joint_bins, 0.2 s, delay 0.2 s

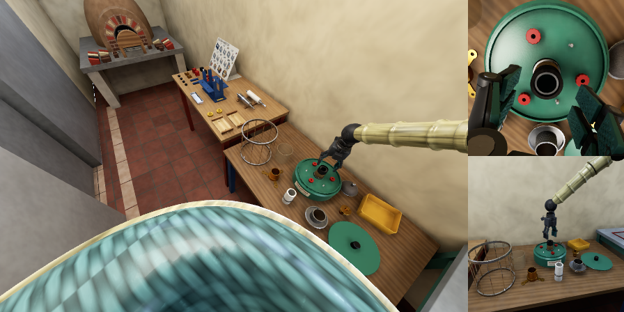R joints 108 10 38 84 -60 -47 44, 812 -17 912, 0 0 -100, 16 -99 0, 71. Torso joints 780. Base. Camera 106 49 1620, 46 40 -79, 66 -75 0

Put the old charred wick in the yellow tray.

121 127 127 124 124 132 129 148 129 128 128 128
